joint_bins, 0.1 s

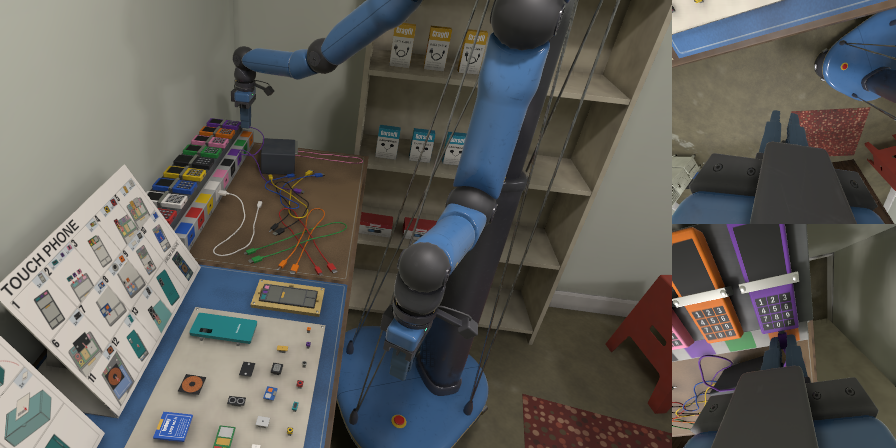R joints 51 41 42 0 -83 -28, 442 -660 95, 0 0 -100, -39 -92 0, 11. L joints 46 0 106 0 -106 -92, 324 468 112, 0 0 -100, -72 -70 0, 13. Torso joints 831. Base. Camera 648 984 792, -27 -79 -55, -96 28 8

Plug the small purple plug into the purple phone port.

127 131 122 128 133 127 0 127 128 128 128 128 128 36 128 128 128 128
